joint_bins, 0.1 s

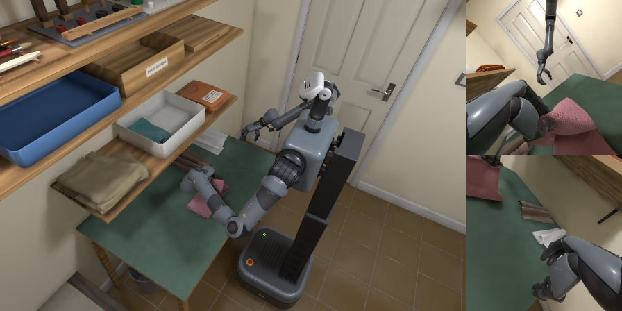R joints -7 86 -40 117 30 -14 36, 439 -344 100, 5 2 -100, 89 45 5, 48, tips 17 14 124, 27 79 125, 6 79 124, -15 79 121. L joints 13 39 -24 100 102 -68 -75, 464 88 132, -1 -46 -89, 4 89 -46, 3, tips 16 -28 123, 23 -47 124, 6 -49 126, -13 -48 121. Torso joints 748. Base. Camera -58 998 1365, 29 -64 -71, -88 -47 7

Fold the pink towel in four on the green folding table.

128 128 128 128 128 128 128 129 128 128 128 128 128 128 128 128 128 128 128 128 127 128 132 120 133 124 118 0 128 128 128 128 128 128 128 128 128 128 128 128 128 128 128 128
